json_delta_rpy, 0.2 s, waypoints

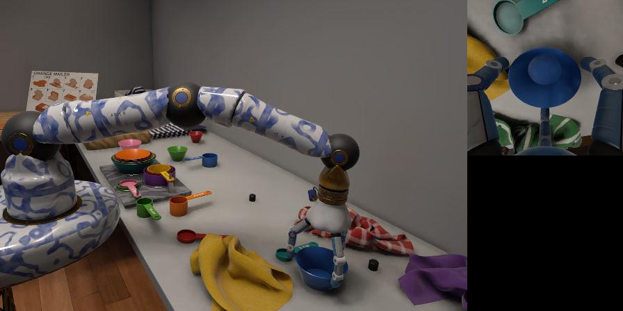R 568 -389 54, 0 1 -100, 62 -78 -1, 118, tips 0 -68 147, 58 33 147, -58 33 147. Base. Camera 61 -806 503, 50 80 -33, 85 -52 4

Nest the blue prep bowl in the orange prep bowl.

{"arm": {"position": {"x": 0.3, "y": -1.0, "z": 1.1}, "grip": 0.75, "thumb": {"thumb_x": 0.0, "thumb_y": 5.8, "thumb_z": -0.1}, "index": {"index_x": -6.5, "index_y": -4.0, "index_z": -0.1}, "middle": {"middle_x": 6.9, "middle_y": -3.6, "middle_z": -0.2}}, "base": {"forward": 0.0, "left": 0.4, "turn_left": 0.0}}
